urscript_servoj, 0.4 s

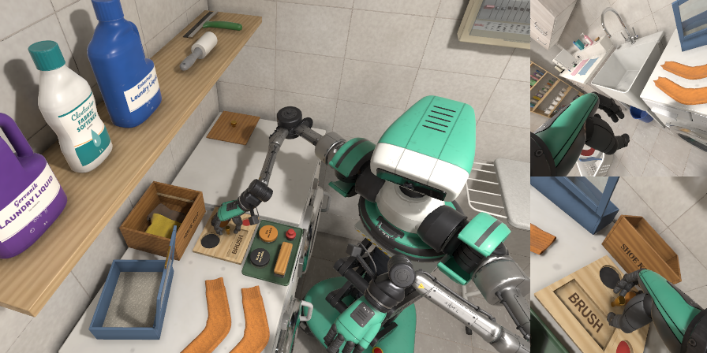R joints 91 96 -89 132 45 -75 83, 441 -402 28, 5 -4 -100, 78 -62 6, 37, tips 15 21 125, 24 73 125, 6 73 125, -10 40 66, -22 39 59. L joints 117 55 -79 124 71 -89 68, 491 135 223, 10 -1 -100, -100 -1 -10, 29, tips 15 -25 125, 23 -69 125, 6 -69 125, -10 -40 67, -21 -39 59. Torso joints 195. Base. Camera 819 273 1043, -45 -56 -70, -78 63 0
servoj([1.5953, 1.6727, -1.5568, 2.3123, 0.7794, -1.3136, 1.4515]) # right
rq_move(156) # right
set_thumb([0.015, 0.021, 0.125]) # right
set_index([0.024, 0.073, 0.125]) # right
set_middle([0.006, 0.073, 0.125]) # right
set_ring([-0.010, 0.040, 0.066]) # right
set_little([-0.022, 0.039, 0.059]) # right
servoj([2.0350, 0.9542, -1.3818, 2.1564, 1.2428, -1.5568, 1.1909]) # left
rq_move(177) # left
set_thumb([0.015, -0.025, 0.125]) # left
set_index([0.023, -0.069, 0.125]) # left
set_middle([0.006, -0.069, 0.125]) # left
set_ring([-0.010, -0.040, 0.067]) # left
set_little([-0.021, -0.039, 0.059]) # left
set_torso([0.195])
set_base([0.000, 0.000, 0.0000])

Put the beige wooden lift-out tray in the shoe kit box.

servoj([1.5931, 1.6714, -1.5590, 2.3085, 0.7777, -1.3103, 1.4516]) # right
rq_move(186) # right
set_thumb([0.015, 0.027, 0.124]) # right
set_index([0.024, 0.068, 0.125]) # right
set_middle([0.006, 0.068, 0.125]) # right
set_little([-0.021, 0.039, 0.060]) # right
servoj([2.0350, 0.9514, -1.3824, 2.1539, 1.2422, -1.5571, 1.1909]) # left
rq_move(178) # left
set_thumb([0.015, -0.024, 0.125]) # left
set_ring([-0.010, -0.040, 0.066]) # left
set_base([0.000, 0.000, 0.0001])
